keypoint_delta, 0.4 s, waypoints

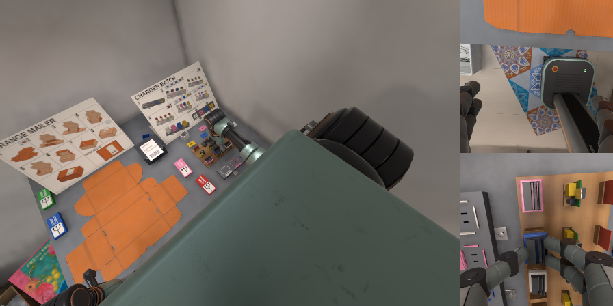R -66 744 459, -3 100 2, -69 -4 72, 17, tips 0 -18 145, 12 16 146, -12 17 146. L -332 676 -110, 0 100 0, 72 0 69, 126, tips 0 75 145, 12 -74 147, -12 -74 147. Base. Camera 816, 0 86 50, 100 0 0

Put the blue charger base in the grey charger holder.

R537480498489500511509501490t500507498i500495498m500495499 L500500500 B500500500
